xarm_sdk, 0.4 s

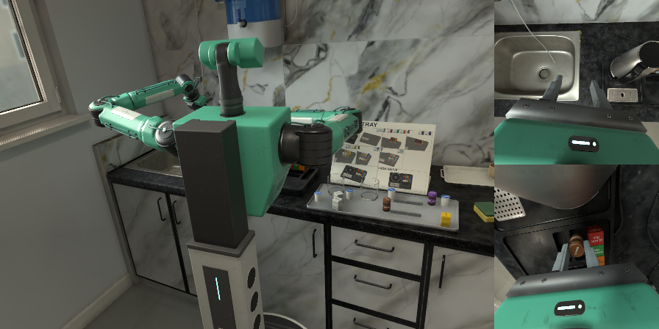R 651 37 94, 0 0 -100, 100 -10 0, 29. L 581 432 345, 59 -1 -81, -22 -96 -15, 56. Base. Camera -943 -517 804, 83 40 -39, 40 -91 -10
right.set_servo_cartesian([650.5, 36.8, 93.5, 179.8, 0.0, 84.3])
right.set_gripper_position(223)
left.set_servo_cartesian([581.1, 432.1, 344.8, -169.5, -34.6, -18.9])
left.set_gripper_position(436)
base.move(0.0, 0.0, 0.0)

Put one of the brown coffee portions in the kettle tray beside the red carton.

right.set_servo_cartesian([650.8, 39.2, 81.1, 179.8, 0.0, 84.3])
right.set_gripper_position(210)
left.set_servo_cartesian([581.2, 432.1, 344.7, -169.4, -34.5, -19.0])
base.move(0.0, -0.1, 0.0)
